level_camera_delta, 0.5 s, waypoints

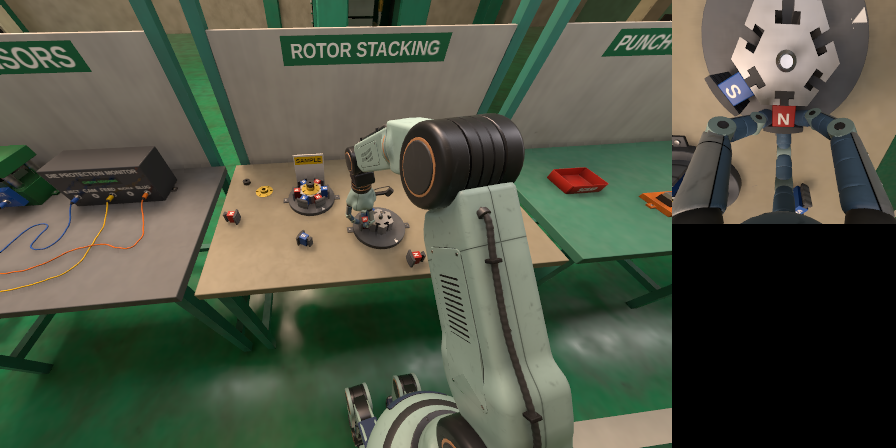R 88 587 522, 8 100 1, -37 4 -93, 19, tips 0 -21 146, 16 10 147, -10 6 146. Base. Camera 639, 0 76 65, 100 0 0

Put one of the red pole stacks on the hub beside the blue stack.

R493480498500501500541t500483500i516509500m478513500
